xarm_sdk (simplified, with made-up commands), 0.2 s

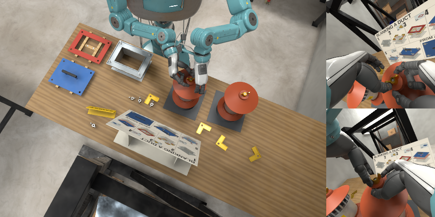R 520 127 262, 44 79 -42, 88 -48 3, 23, tips 16 20 124, 16 72 125, 6 45 63. L 547 155 284, -1 0 -100, -98 -19 1, 48, tips 17 -12 125, 24 -75 126, 7 -75 125. Base. Camera 940 11 1251, -28 0 -96, -2 100 1
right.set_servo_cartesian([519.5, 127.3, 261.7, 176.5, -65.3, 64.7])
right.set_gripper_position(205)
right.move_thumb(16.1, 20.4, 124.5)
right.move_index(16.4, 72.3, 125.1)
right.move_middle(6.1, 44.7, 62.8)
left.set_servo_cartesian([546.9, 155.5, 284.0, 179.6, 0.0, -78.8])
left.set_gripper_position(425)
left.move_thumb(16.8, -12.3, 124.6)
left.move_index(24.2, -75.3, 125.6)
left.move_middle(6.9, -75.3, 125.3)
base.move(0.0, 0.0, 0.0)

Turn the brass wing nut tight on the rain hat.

right.set_servo_cartesian([519.6, 126.5, 257.6, 176.5, -64.9, 64.7])
right.set_gripper_position(70)
right.move_thumb(12.4, 36.9, 120.9)
right.move_index(17.4, 56.3, 121.6)
right.move_middle(6.1, 44.7, 62.7)
left.set_servo_cartesian([566.2, 150.3, 284.0, 179.8, 0.1, -78.8])
left.set_gripper_position(297)
left.move_thumb(12.8, -17.5, 124.1)
left.move_index(24.2, -75.4, 125.6)
left.move_middle(6.8, -74.5, 125.3)
